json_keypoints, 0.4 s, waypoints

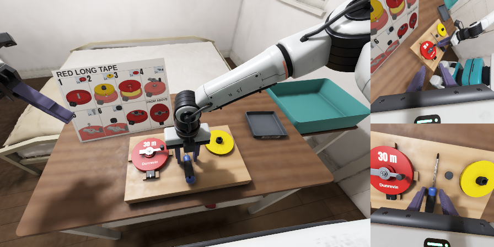R 400 -53 843, -1 0 -100, 1 -100 0, 47. L 470 272 1042, -24 -66 -71, -47 -55 68, 46. Base. Head -8 50. Camera 146 -11 1348, 64 -9 -77, -14 -99 0
{"right": {"points": [400.5, -52.3, 962.6, 399.2, -19.1, 842.6, 400.2, -86.0, 842.7]}, "left": {"points": [499.3, 352.2, 1126.9, 454.4, 254.1, 1064.8, 485.8, 290.9, 1019.4]}, "base": [0.0, 0.0, 0.000], "head": [-0.140, 0.872]}

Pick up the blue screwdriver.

{"right": {"points": [399.9, -52.5, 957.2, 398.8, -19.1, 837.2, 399.8, -86.0, 837.3]}, "left": {"points": [499.3, 352.2, 1126.8, 454.4, 254.1, 1064.7, 485.8, 290.8, 1019.3]}}
